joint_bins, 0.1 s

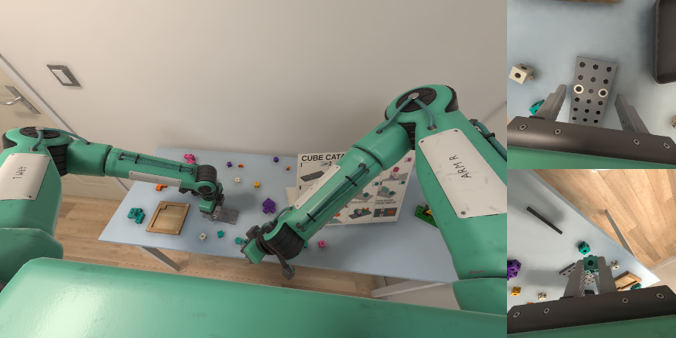R joints 94 7 -133 131 27 -48 -82, 319 49 881, 16 45 -88, -83 55 13, 19. L joints 79 44 -116 114 67 -64 -20, 461 201 815, 1 1 -100, 99 -13 1, 74. Torso joints 701. Base. Head 6 50. Camera 132 10 1488, 64 7 -77, 11 -99 0

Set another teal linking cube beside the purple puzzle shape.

118 136 134 126 127 122 144 0 128 128 128 128 128 128 128 172 128 128 128 128 128 128
